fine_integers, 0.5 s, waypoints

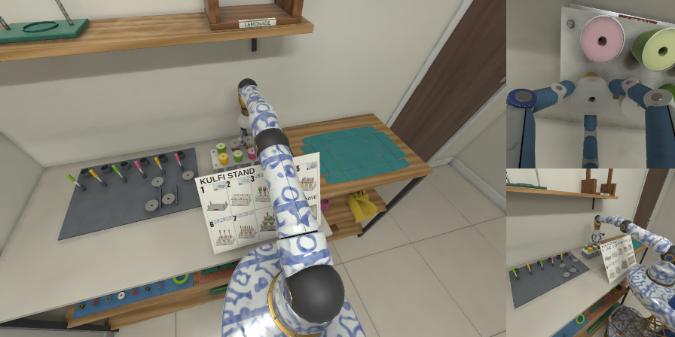R 717 -15 116, 0 0 -100, 34 94 0, 49, tips 0 -31 146, 29 17 146, -28 16 146. Base. Head -14 50. Camera 15 133 764, 62 -15 -77, -23 -97 0
71664,-1530,11620,5462,30903,10,4933,0,-3139,14635,2938,1729,14648,-2834,1594,14646,0,0,0,-2367,8775

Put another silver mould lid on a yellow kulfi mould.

71657,-1302,13351,5446,30824,23,5724,0,-3530,14645,3205,1903,14656,-3113,1865,14653,-2,-23,2,-2370,8772
